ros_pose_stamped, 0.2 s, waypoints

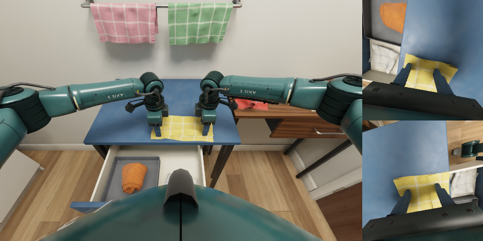R 505 -96 189, 1 1 -100, -100 0 -1, 61. L 498 90 189, 0 0 -100, 100 3 0, 56. Base. Head 0 48. Camera 108 0 666, 67 0 -74, 0 -100 0
right_pose: {position: {x: 0.5054, y: -0.0956, z: 0.1890}, orientation: {x: -0.707, y: 0.707, z: 0.002, w: 0.006}}
right_gripper: {position: 0.0611}
left_pose: {position: {x: 0.4976, y: 0.0903, z: 0.1889}, orientation: {x: 0.695, y: 0.719, z: -0.002, w: 0.001}}
left_gripper: {position: 0.0560}
base: {forward: 0.0000, left: 0.0000, turn_left: 0.000}
head: {pan: -0.002, tilt: 0.838}

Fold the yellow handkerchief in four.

right_pose: {position: {x: 0.5054, y: -0.0971, z: 0.1935}, orientation: {x: -0.707, y: 0.708, z: 0.002, w: 0.006}}
right_gripper: {position: 0.0613}
left_pose: {position: {x: 0.4976, y: 0.0903, z: 0.1929}, orientation: {x: 0.695, y: 0.719, z: -0.002, w: 0.001}}
left_gripper: {position: 0.0561}
head: {pan: -0.002, tilt: 0.837}
